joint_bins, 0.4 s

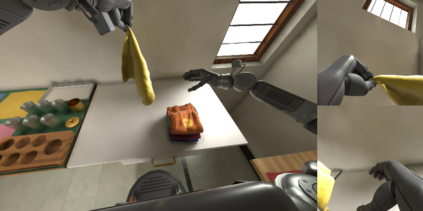R joints 54 75 -55 110 119 -24 26, 489 -217 1050, 6 88 -47, 99 -1 10, 80, tips 15 -1 124, 21 94 125, 4 94 126, -12 95 121, -28 96 107. L joints 114 36 -74 109 64 -63 23, 514 36 1281, 64 -2 -77, -50 75 -44, 0, tips 16 -45 124, 22 -56 127, 5 -40 122, -13 -46 122, -28 -49 109. Torso joints 295. Base. Head -8 48. Camera 89 -13 1381, 63 -9 -77, -14 -99 0

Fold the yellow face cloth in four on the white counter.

133 127 124 131 117 129 139 212 128 128 128 128 128 128 128 128 128 128 128 128 128 128 128 127 133 129 131 128 130 127 0 128 128 128 128 128 128 128 128 128 128 128 128 128 128 128 128 128 152 127 128 128
